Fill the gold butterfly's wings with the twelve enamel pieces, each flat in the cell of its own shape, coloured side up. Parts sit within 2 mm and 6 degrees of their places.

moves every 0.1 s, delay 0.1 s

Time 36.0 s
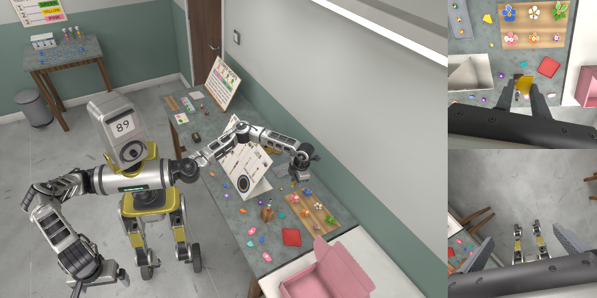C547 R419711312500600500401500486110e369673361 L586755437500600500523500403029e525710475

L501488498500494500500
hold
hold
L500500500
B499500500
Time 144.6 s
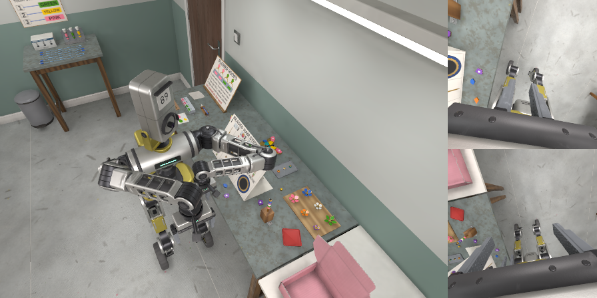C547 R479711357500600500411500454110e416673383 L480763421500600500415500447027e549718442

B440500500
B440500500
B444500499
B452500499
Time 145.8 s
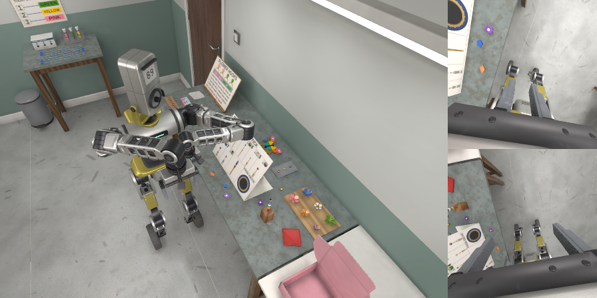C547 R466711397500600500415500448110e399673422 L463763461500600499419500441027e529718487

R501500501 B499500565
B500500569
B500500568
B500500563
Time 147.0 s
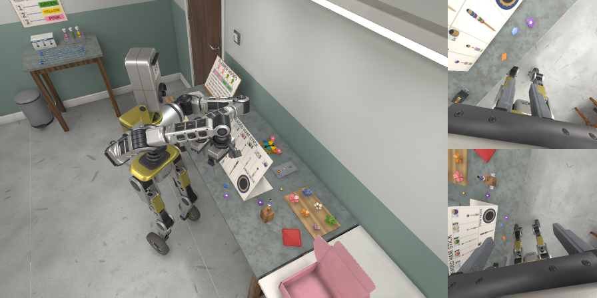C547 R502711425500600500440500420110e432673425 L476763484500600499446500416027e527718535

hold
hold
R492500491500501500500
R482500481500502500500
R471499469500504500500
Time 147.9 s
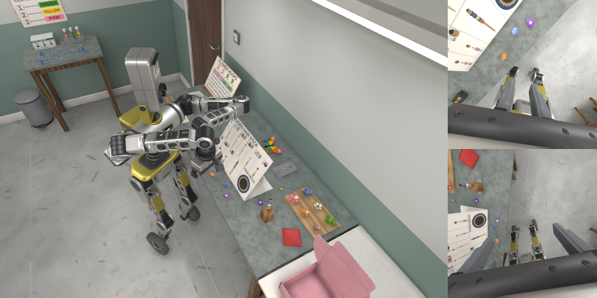C547 R486711408500600500433500426110e415669412 L476763484500600499446499416027e527718535

R468500466500505500500e472508479
R476501474500503501500
R483500482
R491500492500501500500
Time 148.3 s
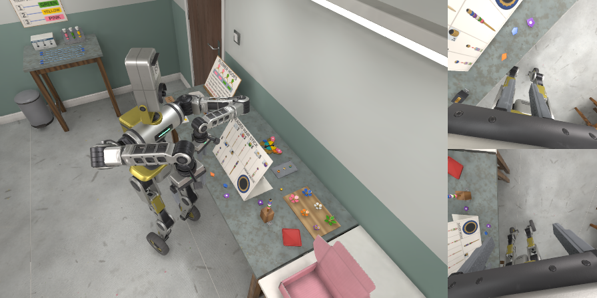C547 R472711393500600500428500431110e402672403 L476763484500600499446500416027e527718535

hold
R500499500
R501499500
hold
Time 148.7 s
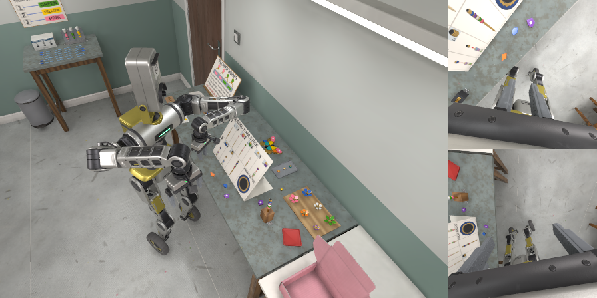C547 R470711391500600500427501432110e400672402 L476763484500600499446500416027e526718535

Le498483503
Le496467507
Le494462509
Le491462508
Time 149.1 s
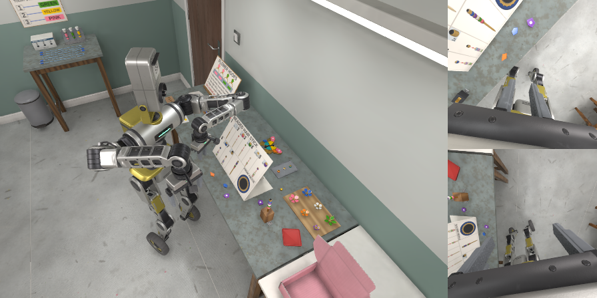C547 R470711391500600500427500432110e400672402 L476763484500600500446500416027e526711536

Le489462507
Le487463505
Le484464504
Le482464503
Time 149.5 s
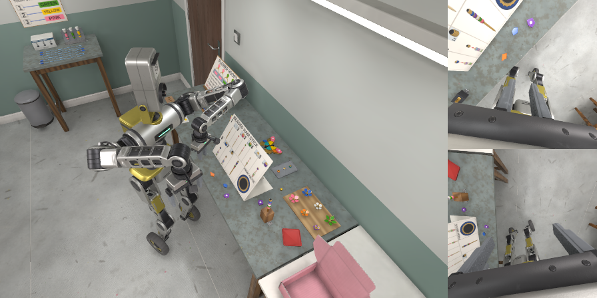C547 R470711391500600500427500432110e400672402 L476763484500600499446500416027e521694539

Le479465502
Le477466501
Le475468500
Le473469498
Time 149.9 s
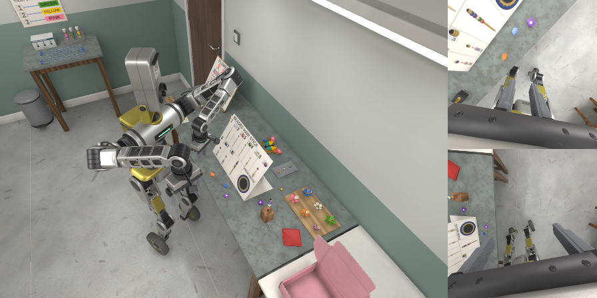C547 R470711391500600500427500432110e400672402 L476763484500600500446500416027e512679540

Le471471497
Le469473496
Le468476495
Le469479494
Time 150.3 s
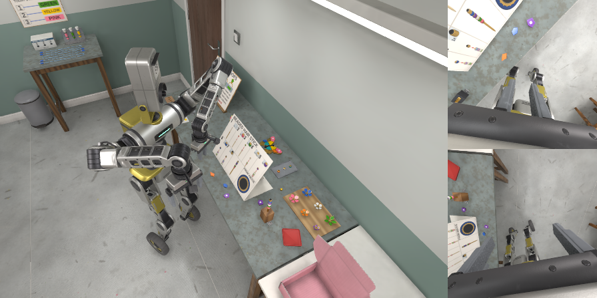C547 R470711391500600500427500432110e400672402 L476763484500600500446500416027e499666538

Le480487496
hold
hold
L499508493500500500509e505505487
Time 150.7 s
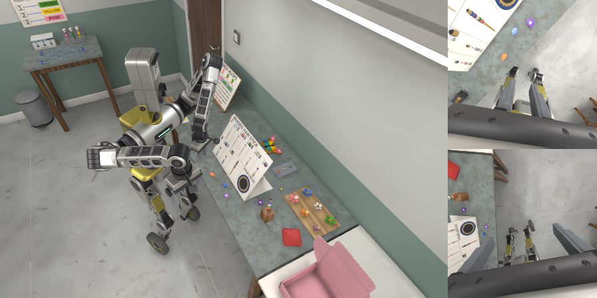C547 R470711391500600500427500432110e400672402 L476763484500600499446500416027e490660536

L497517484e510511473
L496527474e514519459
L495535468e508522449
L495541467
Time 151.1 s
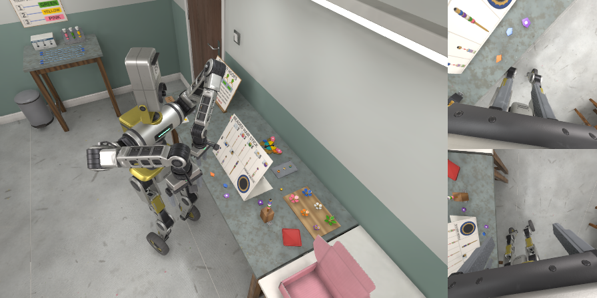C547 R470711391500600500427500432110e400672402 L475770478500600500446500416036e494665525

L496544471
L502542488
L509535510499499500500
L514517532
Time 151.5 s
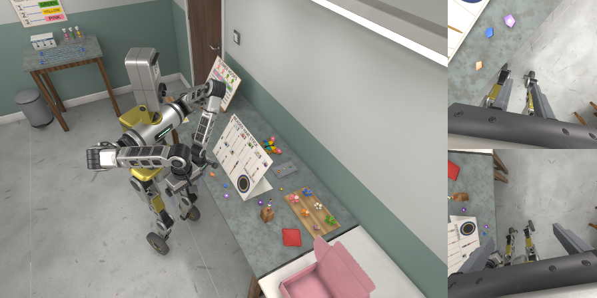C547 R470711390500600500427500432110e400672402 L474789467500600500446500416036e493675504

L515501548e509489525
L515499552500499500500e537503544
L514505550e558525557
L513519543e562549557
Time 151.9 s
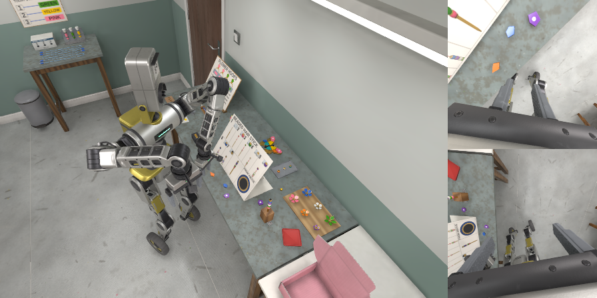C547 R469711391501600500427501432110e400672402 L480794488499600499447499415036e507678520

L511532536e554566551
L508539524e537565533
L505539512e521554514
L502533504e512543505
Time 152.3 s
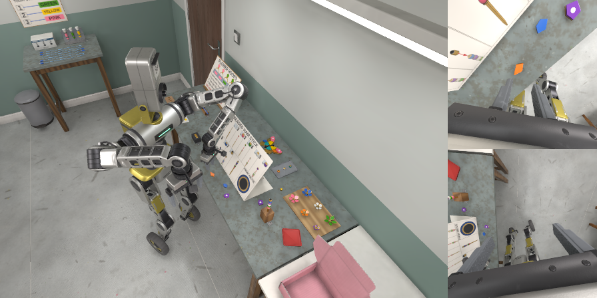C547 R470711391500600500427500432110e400672402 L484808501499600499447499415036e524705536

L501524501e507533505
L500514501e504520505
hold
L500500499
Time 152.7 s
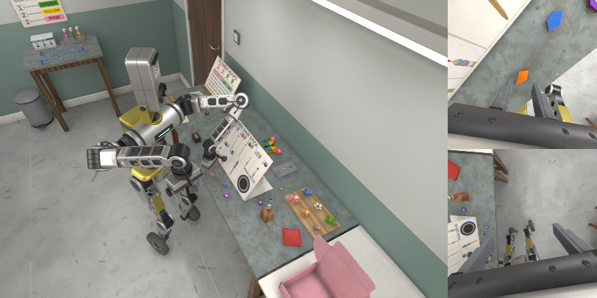C547 R470711391500600500427500432110e400672402 L484817502500600500447499415036e526714538

hold
hold
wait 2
L501500499
hold
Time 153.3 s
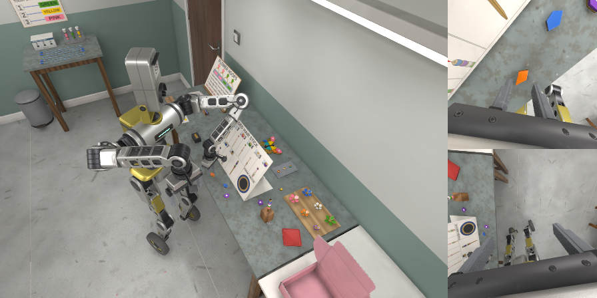C547 R470711391500600500427500432110e400672402 L484817502500600499447499415036e526715538

hold
hold
L499506501e501512504
L499513502500500500493e503521509
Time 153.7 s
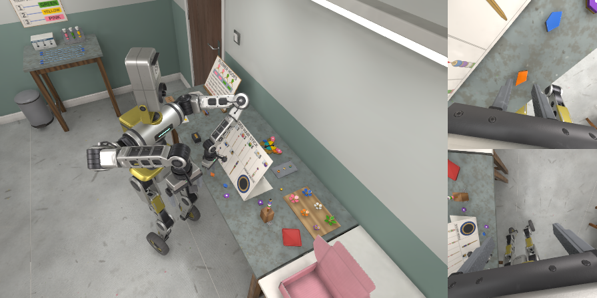C547 R470711391500600500427501432110e400672402 L484818502500600499447499415036e527716538

L500514502e501521506
L500512501e501515504
L500508500e501512505
Le500509506
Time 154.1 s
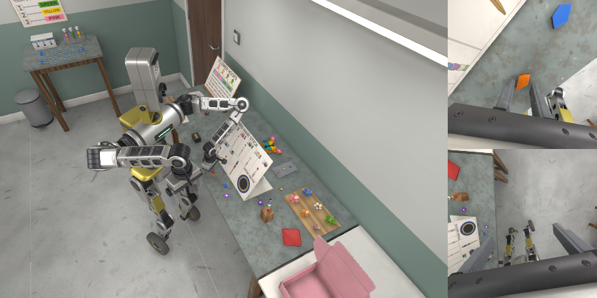C547 R470711391500600500427500432110e400672402 L484823502500600500447499415029e527723540

L500501500
hold
hold
L500500500500500500486
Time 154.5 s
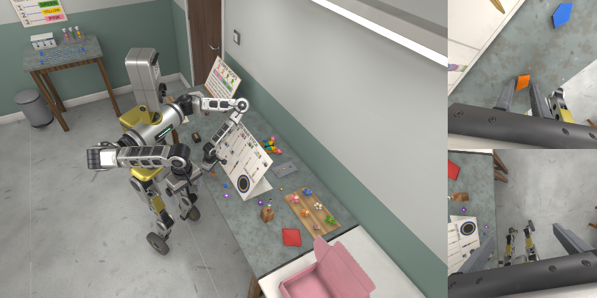C547 R470711391500600500427501432110e400672402 L484823502500600499447499415029e527725542

hold
hold
L500500500500500500494
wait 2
L500486500500501500500e500498511
L501471499500502500500e500497524
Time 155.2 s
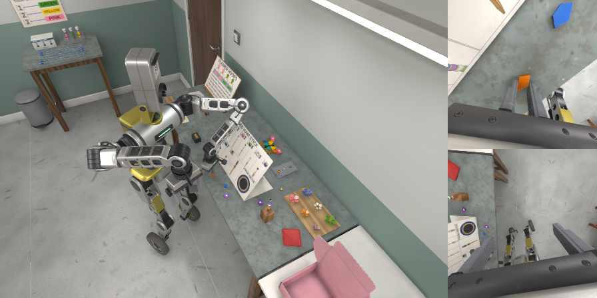C547 R470711391500600500427500432110e400672402 L484823502500600499447499415019e527725542

Re501499500 L504458498500503500500e498493531
L506448497501505500500e497482527
L509443495501506499500
L512443492501507499500
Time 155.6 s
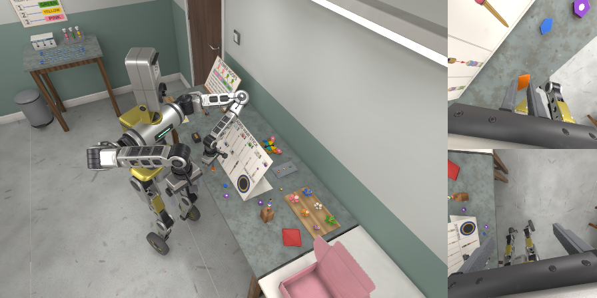C547 R470711391500600500427500432110e400672402 L487802501500600500442500418019e526717555

L515443492501508500500
L519444494501508500500
L524446500501508499500e489478524
L529449507501508499500e487484529
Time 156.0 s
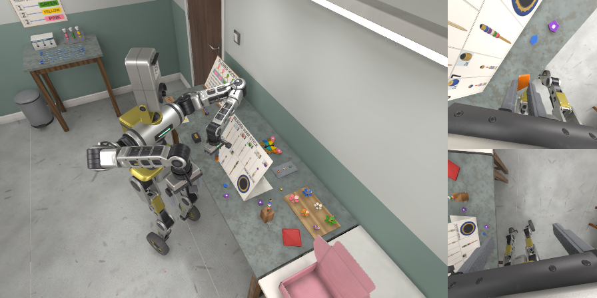C547 R470711391500600500427501432110e400672402 L493780499501600500434501425019e523708562

L533454516501509500500
L537460524501509500500
L539467531501509499500e483508537
L541472535501510499500e483511533
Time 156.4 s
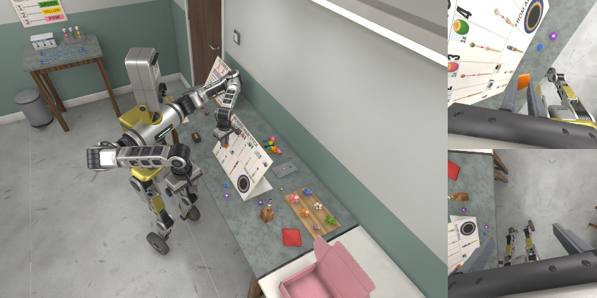C547 R470711391500600500427501432110e400672402 L507760506502600501425502434019e516705577

L542478537501510499500e484515530
L543483539501510498500
L544490540501510498500
L545496541501510498500
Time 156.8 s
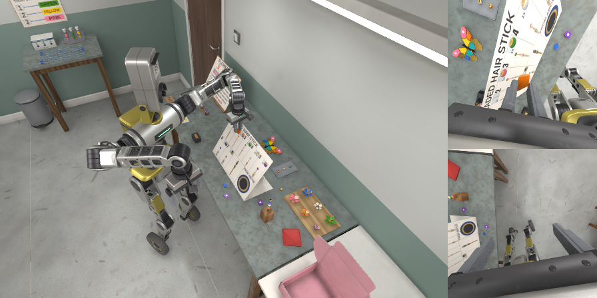C547 R470711391500600500427501432110e400672402 L524749522504600501415503447019e509712590

L546503541502510499500
L546510540502510499500
L545516539501509498500
L544520539501509498500
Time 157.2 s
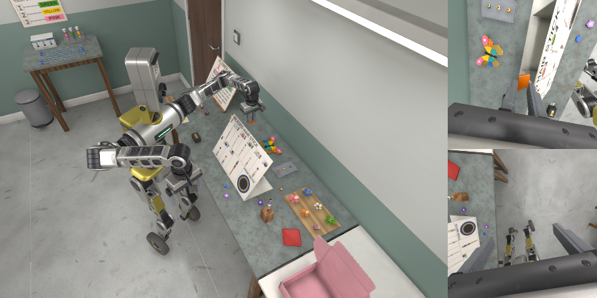C547 R470711391500600500427501432110e400672402 L546751542505600501408505462019e503720597

L543524538501510498500
L542528536501510498500
L541531535501509498500
L540534534501509498500
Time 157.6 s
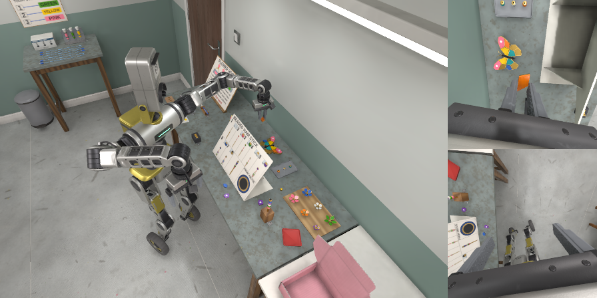C547 R470711391500600500427501432110e400672402 L562760557506600501403506475019e502722598

L538538532501509498500
L535542530501508497500
L528548524501508498500
L520553517501508498500
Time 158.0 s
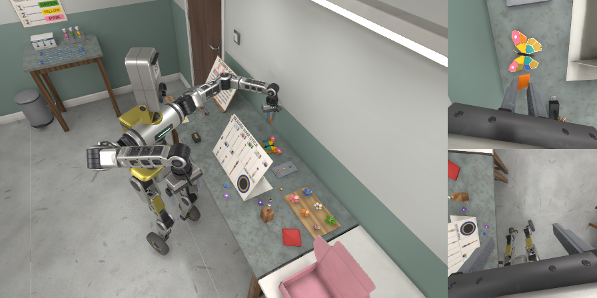C547 R470711391500600500427501432110e400672402 L577776571508600500401508488019e505722596

L511557510501507498500
L503559505500507498500
L499556502500506498500
L498549502501505499500
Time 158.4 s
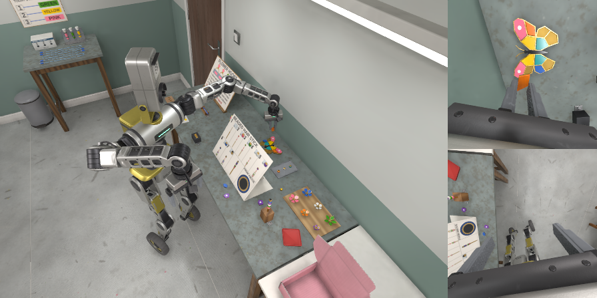C547 R470711391500600500427501432110e400672402 L582800576510600499400510499019e509724591

L497538502
L497527502500502499500
L498514501
hold
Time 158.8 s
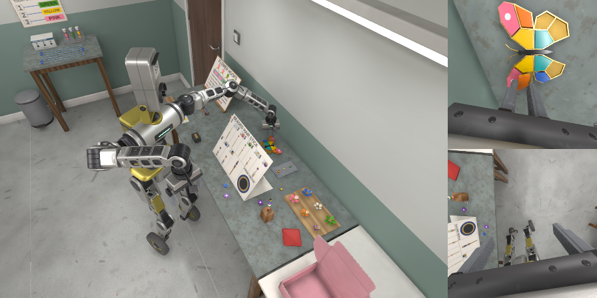C547 R470711391500600500427500432110e400672402 L581817577511599499401511504019e512728587

L500500500
hold
hold
L499503501
L497506501
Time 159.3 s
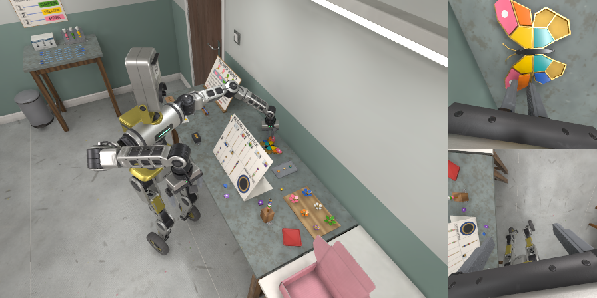C547 R470711391500600500427500432110e400672402 L581819577511599499401511505019e512729587

L497508501
L497507502
L499504501
L500502500
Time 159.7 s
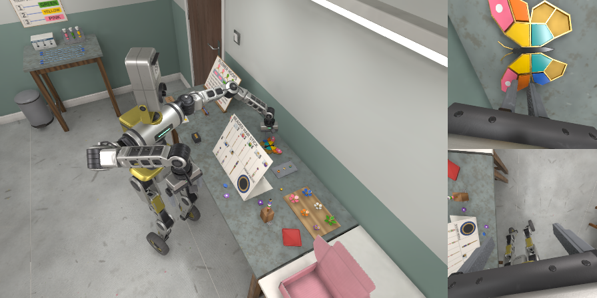C547 R470711391500600500427500432110e400672402 L580822577511599499401511505019e512730587

L500501500
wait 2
L500501500500500500510
L500500500500500500505
hold
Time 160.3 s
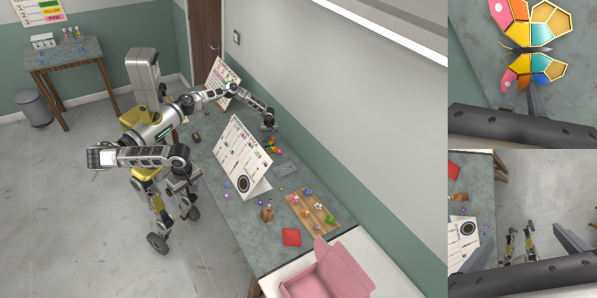C547 R470711391500600500427500432110e400672402 L580822577511599499401511505019e513730587

hold
hold
hold
L499487500
L499472499500500501500
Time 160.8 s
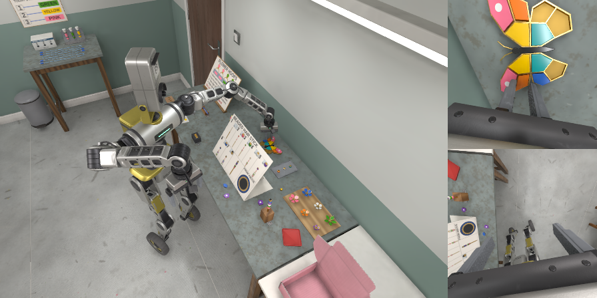C547 R470711391500600500427500432110e400672402 L580822577511599499401511505024e512730587

L498458497
L497449495
L494444491500499501500
L491444487500499501524
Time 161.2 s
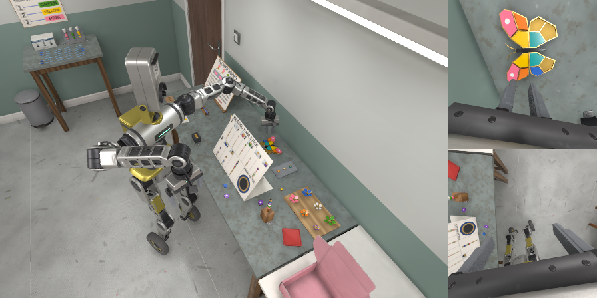C547 R470711391500600500427500432110e400672402 L579805576511599499401511505024e507725593

L489445482
L486447477500500501500
L483451472500499502500
L480456467
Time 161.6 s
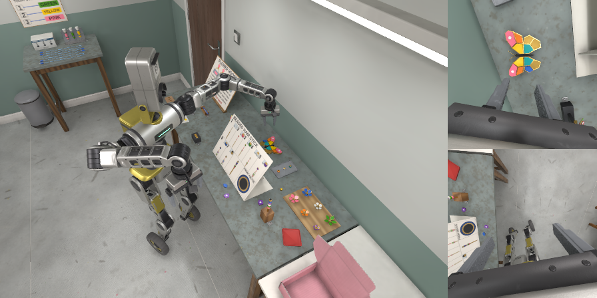C547 R470711391500600500427500432110e400672402 L574780569510599499401510504048e502724598

L477461462500500502500
L475466458500500502500
L473471455500499502500
L471475454e511488487
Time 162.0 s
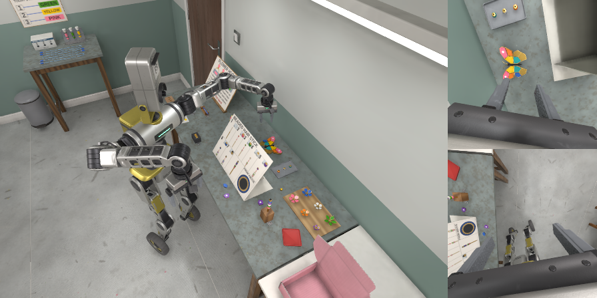C547 R470711391500600500427500432110e400672402 L565762552508600499400508503048e504722596

L471479452e512485484
L470483451500499501500
L470487451500499502500
L470490450500499502500
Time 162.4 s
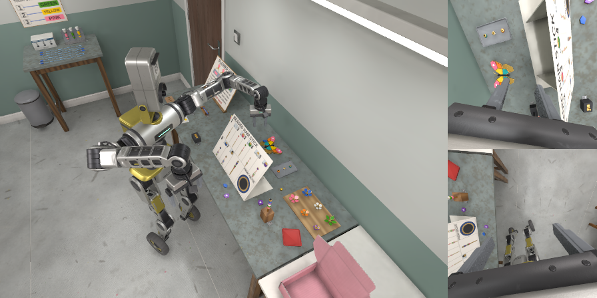C547 R470711391500600500427500432110e400672402 L552752531507600499400507501048e510716590

L469495450
L469500449500499501500
L470506450499499502500e514486465
L470511451e512487463
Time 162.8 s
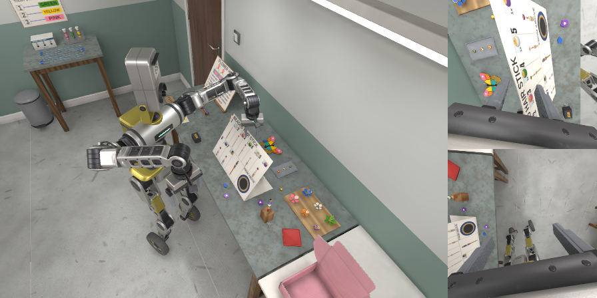C547 R470711391500600500427500432110e400672402 L539750508506600500400506500048e517710576

L470516452
L471522453500499501500
L472527455
L474532458499499501500
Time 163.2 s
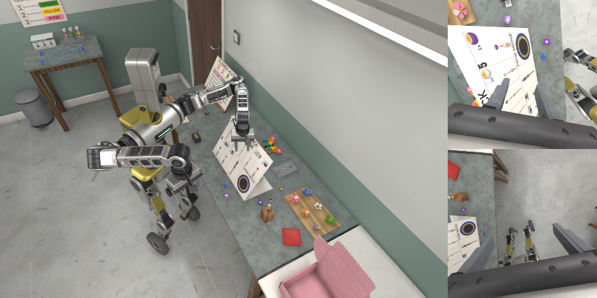C547 R470711391500600500427500432110e400672402 L526757487504600500400504499048e523706559

L475538463
L478544469499500501500e503513464
L483550478500499501500e502517471
L487555486500499501500e502523479
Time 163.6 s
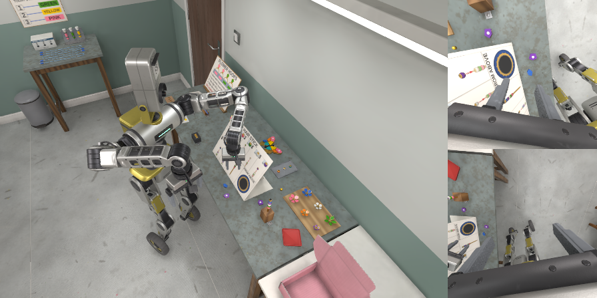C547 R470711391500600500427500432110e400672402 L515774470502600500400502498048e526710540

L489558492e501526483
L492557495499500501500
L494552497
L496546498
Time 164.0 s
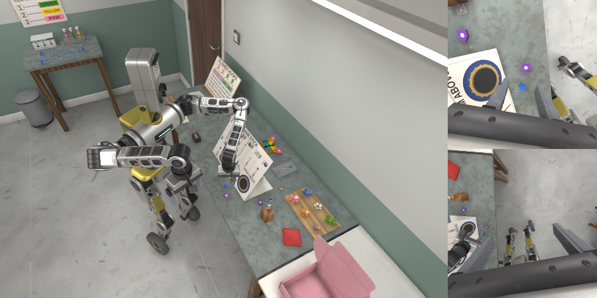C547 R470711391500600500427500432110e400672402 L509799465500600500400500497048e526722532

L497536499
L499526500
L500514500
L500504500500499500500
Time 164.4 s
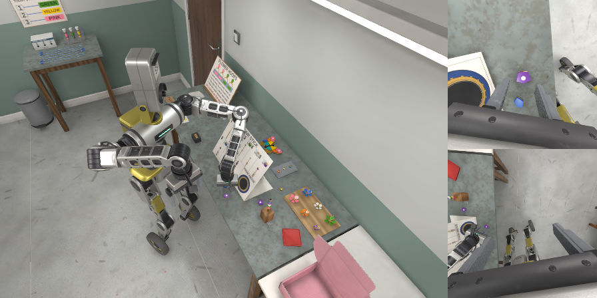C547 R470711391500600500427500432110e400672402 L508816464500600500400500497048e525731528

hold
hold
L498507500
L496515500500500500493
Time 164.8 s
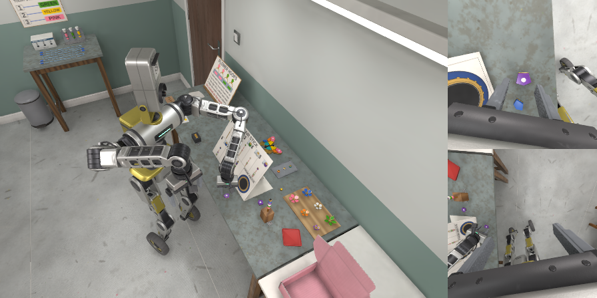C547 R470711391500600500427500432110e400672402 L508816464500600500400500496048e525731528

L497516500
L499512500
L500507500
L500503500
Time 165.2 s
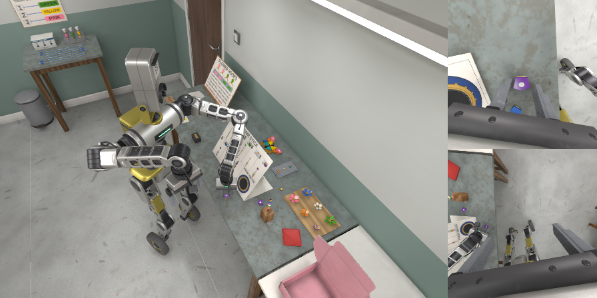C547 R470711391500600500427500432110e400672402 L507822464500600500400500496041e525735526

hold
L500500500500500500486
hold
hold
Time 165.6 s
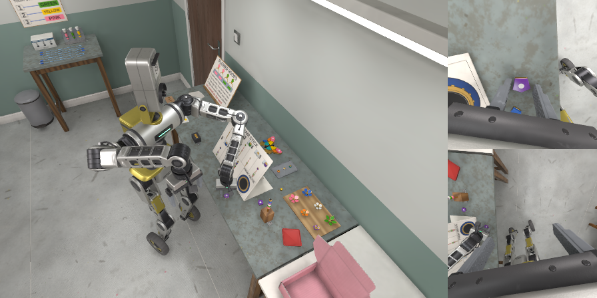C547 R470711391500600500427500432110e400672402 L507823464500600500400500496031e525735526

hold
hold
L500500500500499500494
hold
hold
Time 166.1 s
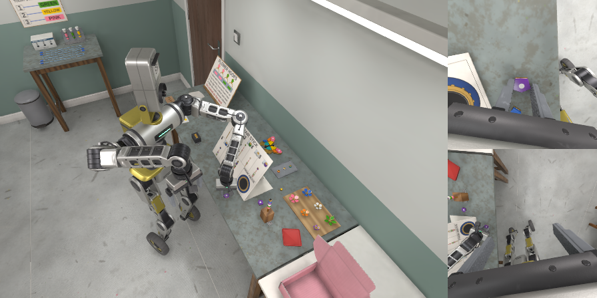C547 R470711391500600500427500432110e400672402 L507823464500600500400500496031e525735526

L500487500500499500500
L501472501500497500500
L502458502500493500500e504475508
L502448503500489500500
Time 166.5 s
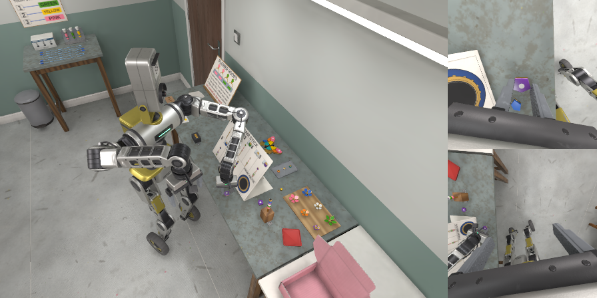C547 R470711391500600500427500432110e400672402 L507815465500600500400500492031e525732528

L504443505500487500500
L506443508500486500500
L509443511500484501500
L511444515501483501500
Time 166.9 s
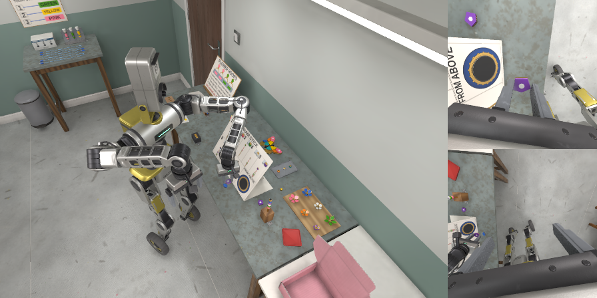C547 R470711391500600500427500432110e400672402 L509790467500600499404500472031e527719535

L515447519501482500500e497473525
L519450523501482500500
L522454528500481500500
L526460533500480500500
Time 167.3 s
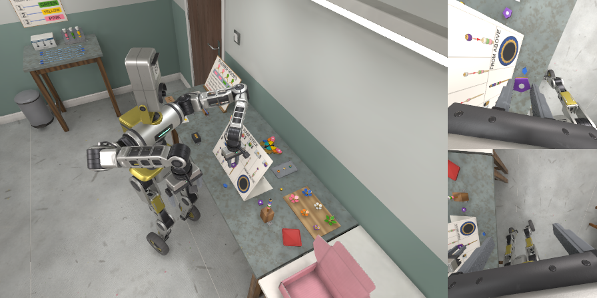C547 R470711391500600500427501432110e400672402 L518764478500600499418500443031e525707551

L530467537500480500500
L533473540501479500500
L535481543501479500500
L536487544500479500500
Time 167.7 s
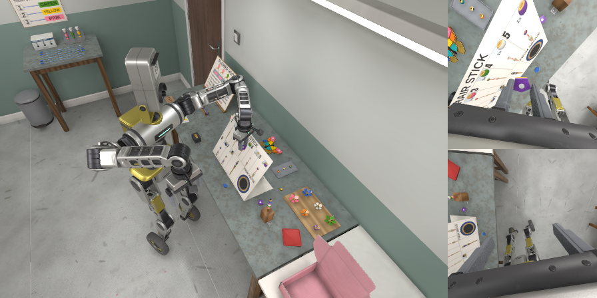C547 R470711391500600500427501432110e400672402 L530752494500600499437499422031e522706564

L537493545500479500500e489507531
L537499546501479500500e489507527
L537505546501479500500e489510525
L536510545500478500500
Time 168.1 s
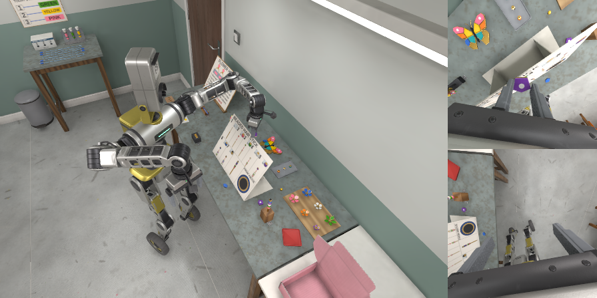C547 R470711391500600500427501432110e400672402 L546750515500600499465499406031e517709578

L535516544500479500500
L534522542501480499500
L531530538501480499500
L528537534500480500500
